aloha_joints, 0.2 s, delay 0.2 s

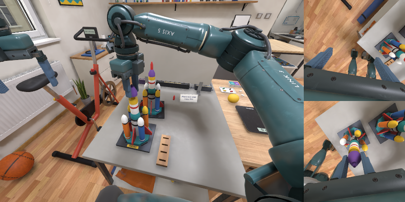R joints 106 22 -86 87 -75 101 22, 465 -64 260, 0 0 -100, 70 -71 0, 33. L joints 120 39 -97 83 -68 105 -135, 486 218 324, 0 0 -100, 0 -100 0, 110. Torso joints 326. Base. Camera 112 -26 487, 75 -24 -62, -30 -95 0
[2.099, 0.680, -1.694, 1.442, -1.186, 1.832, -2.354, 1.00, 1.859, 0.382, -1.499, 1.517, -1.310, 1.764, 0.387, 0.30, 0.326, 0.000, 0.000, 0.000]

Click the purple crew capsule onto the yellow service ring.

[2.099, 0.680, -1.694, 1.440, -1.187, 1.832, -2.354, 1.00, 1.842, 0.382, -1.506, 1.523, -1.320, 1.749, 0.389, 0.00, 0.326, 0.000, 0.000, 0.000]
